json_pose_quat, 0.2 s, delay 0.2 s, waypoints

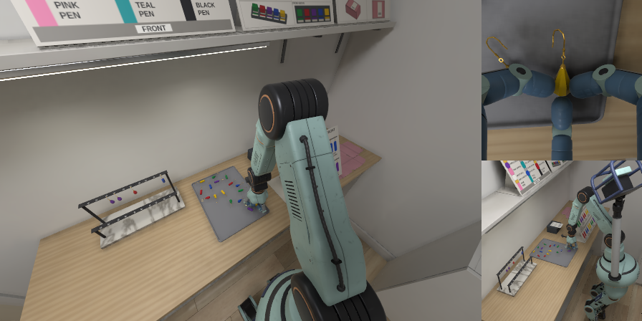R 356 -124 19, 2 -5 -100, -53 -85 4, 13, tips 0 -15 132, 13 8 132, -11 7 131. Base. Camera 42 166 739, 61 -38 -70, -53 -85 0
{"arm": {"position": [0.356, -0.124, 0.019], "rotation": [0.024, 0.960, -0.277, 0.016], "gripper": 0.013, "thumb": [0.000, -0.015, 0.132], "index": [0.013, 0.008, 0.132], "middle": [-0.011, 0.007, 0.131]}, "base": [0.000, 0.000, 0.000]}

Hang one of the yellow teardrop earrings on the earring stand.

{"arm": {"position": [0.399, -0.046, 0.058], "rotation": [-0.005, 0.974, -0.183, 0.131], "gripper": 0.009, "thumb": [0.000, -0.014, 0.133], "index": [0.011, 0.006, 0.131]}}
